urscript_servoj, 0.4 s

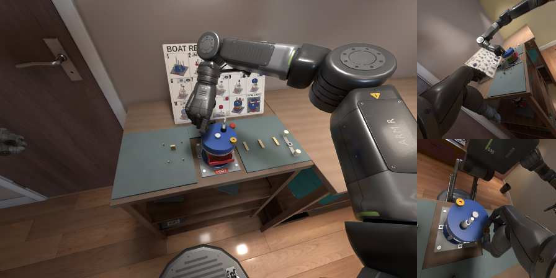R joints 115 23 -106 70 143 -96 -106, 488 -96 116, -1 0 -100, -87 49 0, 5, tips 13 33 106, 19 61 109, 6 45 63, -10 43 56, -22 42 50. L joints 89 100 -72 109 153 -62 -68, 388 345 186, 21 -45 -87, -37 78 -50, 96, tips 15 12 123, 21 -106 124, 4 -106 125, -13 -107 122, -28 -104 102. Torso joints 182. Base. Head -13 40. Camera 156 -17 461, 63 -17 -76, -22 -97 4
servoj([2.0014, 0.3973, -1.8583, 1.2153, 2.4873, -1.6817, -1.8485]) # right
rq_move(242) # right
set_thumb([0.013, 0.033, 0.106]) # right
set_index([0.019, 0.061, 0.109]) # right
set_middle([0.006, 0.045, 0.063]) # right
set_ring([-0.010, 0.043, 0.056]) # right
set_little([-0.022, 0.042, 0.050]) # right
servoj([1.5608, 1.7393, -1.2603, 1.8938, 2.6778, -1.0818, -1.1874]) # left
rq_move(0) # left
set_thumb([0.015, 0.012, 0.123]) # left
set_index([0.021, -0.106, 0.124]) # left
set_middle([0.004, -0.106, 0.125]) # left
set_ring([-0.013, -0.107, 0.122]) # left
set_little([-0.028, -0.104, 0.102]) # left
set_torso([0.182])
set_base([0.000, 0.000, 0.0000])
set_head([-0.2266, 0.6973])

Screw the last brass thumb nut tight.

servoj([2.0012, 0.3990, -1.8589, 1.2147, 2.4887, -1.6785, -1.8444]) # right
rq_move(237) # right
set_thumb([0.013, 0.031, 0.106]) # right
set_index([0.019, 0.063, 0.109]) # right
set_ring([-0.010, 0.042, 0.056]) # right
set_base([0.000, 0.000, -0.0003])
set_head([-0.2296, 0.6972])
